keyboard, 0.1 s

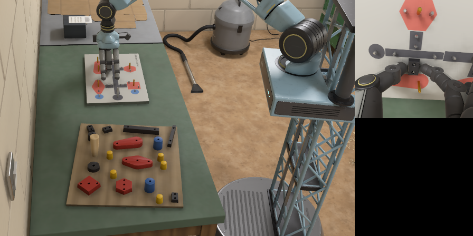R -221 1132 1839, 1 100 0, 20 -1 -98, 26, tips 0 -26 176, 30 112 166, 0 23 179, -30 116 164. Base. Camera 2031, 5 61 79, 100 -9 0

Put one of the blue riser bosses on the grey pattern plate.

> z2 index 0 3 -2 ring 0 2 -1
